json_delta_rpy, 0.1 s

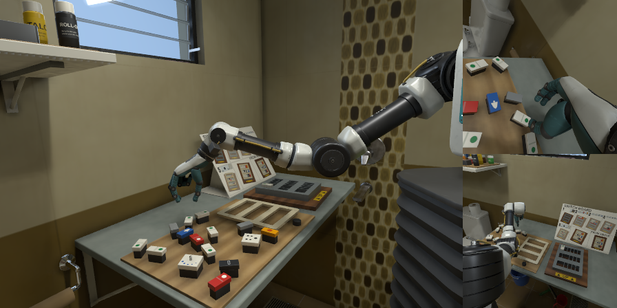R 697 -266 114, 6 1 -100, 100 7 6, 36, tips 15 21 125, 24 73 126, 6 72 126, -10 40 66, -22 39 59. Base. Camera 516 531 393, 5 -98 -18, -100 -4 -4

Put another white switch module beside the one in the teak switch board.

{"arm": {"position": {"x": 0.0, "y": -0.4, "z": -16.0}, "grip": 0.43, "thumb": {"thumb_x": 0.0, "thumb_y": -4.1, "thumb_z": 0.0}, "index": {"index_x": 0.0, "index_y": 3.2, "index_z": 0.0}, "middle": {"middle_x": 0.0, "middle_y": 3.4, "middle_z": 0.1}}}
